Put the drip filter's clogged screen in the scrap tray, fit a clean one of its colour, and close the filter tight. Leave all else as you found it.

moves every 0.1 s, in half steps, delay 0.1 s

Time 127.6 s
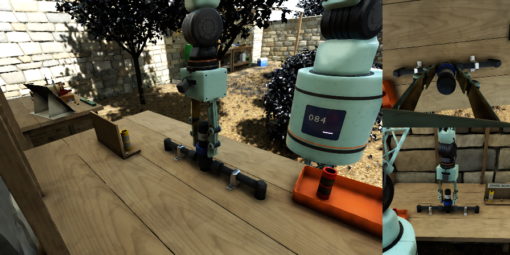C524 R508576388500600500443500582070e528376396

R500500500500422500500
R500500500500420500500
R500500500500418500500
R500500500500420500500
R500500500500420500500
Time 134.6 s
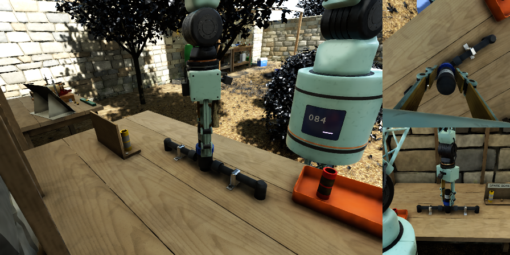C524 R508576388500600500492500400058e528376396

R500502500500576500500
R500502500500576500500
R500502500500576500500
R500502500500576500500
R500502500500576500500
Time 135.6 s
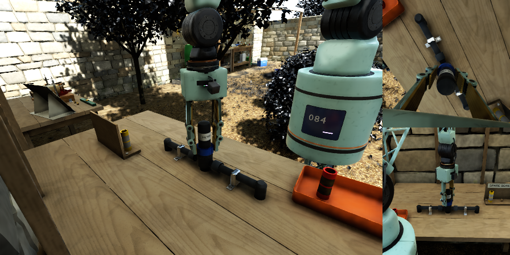C524 R508576388500600500400500497058e528376395

R500502500500576500500
R500502500500576500500
R500502500500576500500
R500502500500576500500
R500502500500576500500
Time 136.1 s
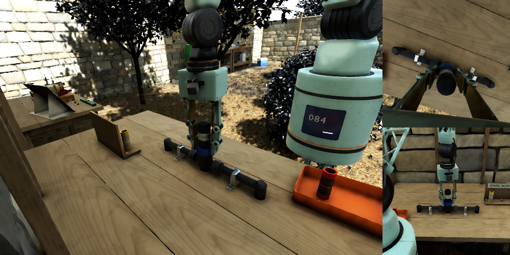C524 R508577388500600500419500559058e528376395

R500502500500566500500
R500502500500536500500
R500502500500510500500
hold
hold
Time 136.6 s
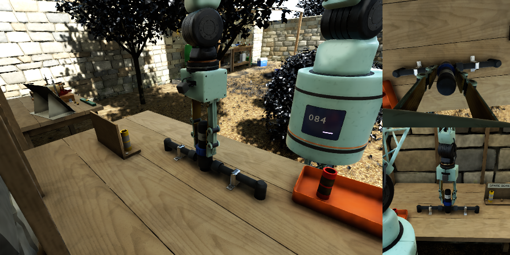C524 R508577388500600500448500585058e528376395

R500502500500500500512
hold
hold
hold
R500500500500488500500
R500500500500458500500
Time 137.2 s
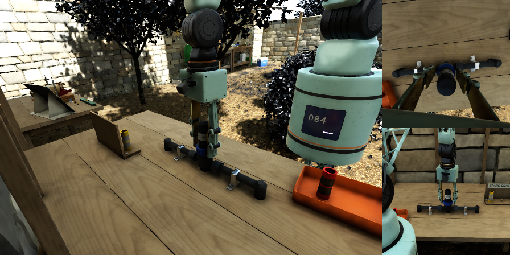C524 R508577388500600500445500583070e528376395

R500500500500432500500
R500500500500420500500
R500500500500418500500
R500500500500420500500
R500500500500420500500
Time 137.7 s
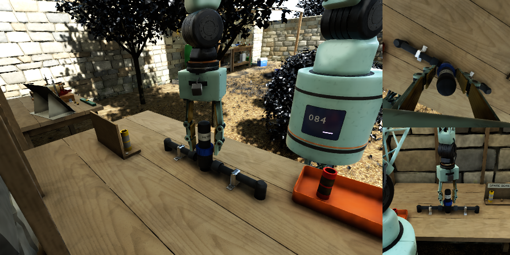C524 R508577388500600500403500526070e528376395

R500500500500420500500
R500500500500420500500
R500500500500420500500
R500500500500420500500
R500500500500420500500
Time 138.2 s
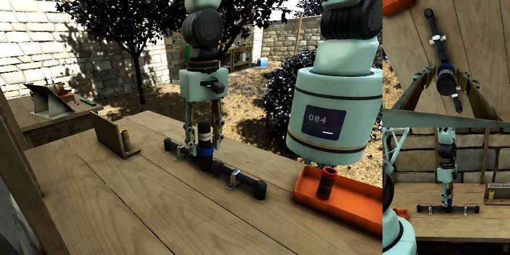C524 R508577388500600500413500451070e528376395

R500500500500420500500
R500500500500420500500
R500500500500420500500
R500500500500420500500
R500500500500420500500
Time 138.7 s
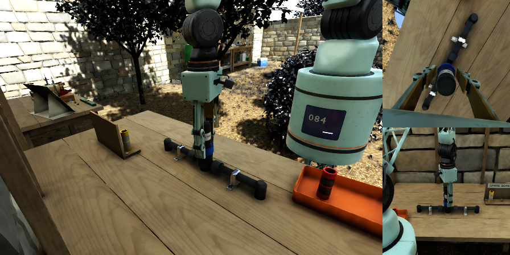C524 R508577388500600500472500404070e528376395

R500500500500420500500
R500500500500420500500
R500500500500420500500
R500500500500420500500
R500500500500420500500
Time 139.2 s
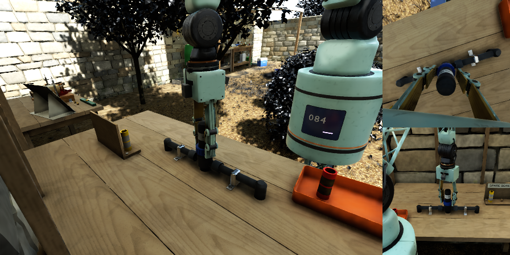C524 R508577388500600500548500412070e528376395

R500500500500420500500
R499500502502420501500
R499500502502420501500
R500498500500422500500
R500498500500420500500
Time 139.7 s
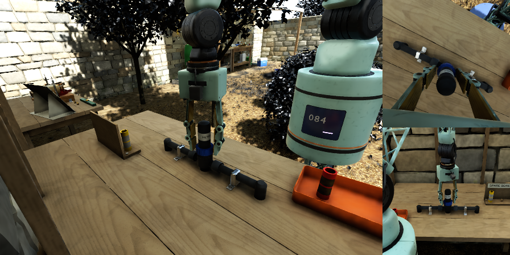C524 R508577388500600500595500470070e528376395

R500500500500418500500
R501502498500420500500
R500500500500420500500
R500500500500420500500
R500500500500420500500
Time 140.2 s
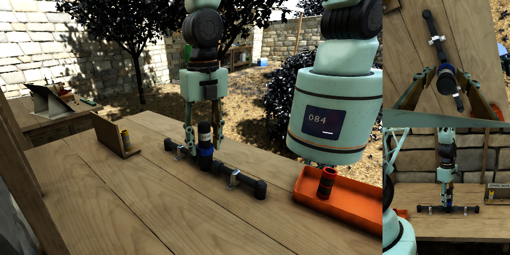C524 R508577388500600500589500546070e528376395

R500500500500420500500
R500498500500422500500
R500500500500420500500
R500500500500420500500
R500500500500420500500
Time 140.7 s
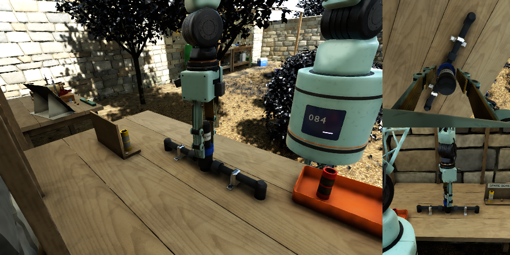C524 R508577388500600500531500595070e528376395

R500500500500420500500
R500500500500436500500
R500500500500468500500
hold
hold
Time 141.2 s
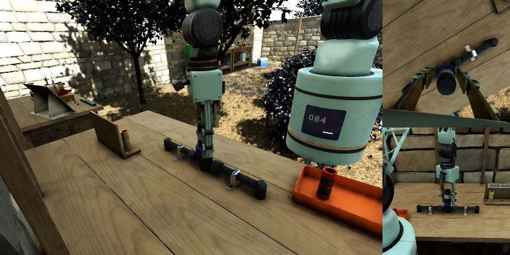C524 R508577388500600500486500599070e528376395

R500500500500502500477
hold
hold
hold
hold
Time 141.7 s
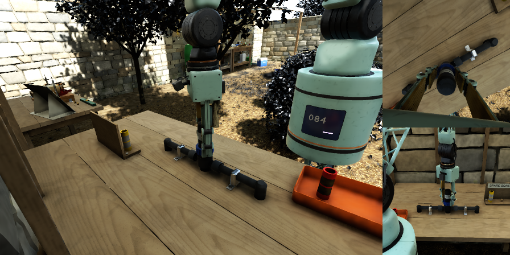C524 R508577388500600500487500599058e528376395

hold
R500500500500514500500
R500500500500546500500
R500502500500568500500
R500502500500574500500
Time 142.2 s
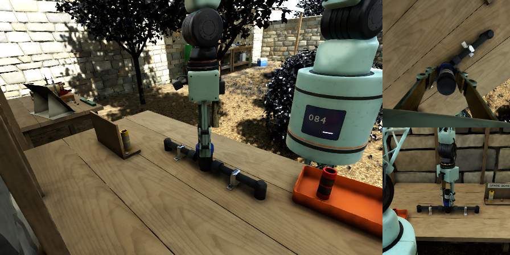C524 R508577388500600500517500598058e528376395

R500502500500576500500
R500502500500576500500
R500502500500576500500
R500502500500576500500
R500502500500576500500
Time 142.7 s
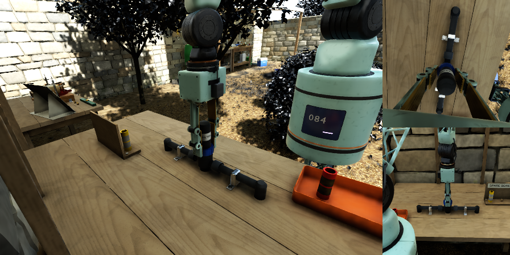C524 R508577388500600500579500561058e528376395

R500502500500576500500
R500502500500576500500
R500502500500576500500
R500502500500576500500
R500502500500574500500
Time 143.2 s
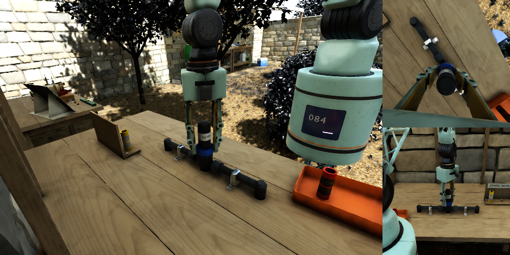C524 R508577388500600500600500493058e528376395

R500502500500574500500
R500502500500576500500
R500502500500576500500
R500502500500576500500
R500502500500576500500
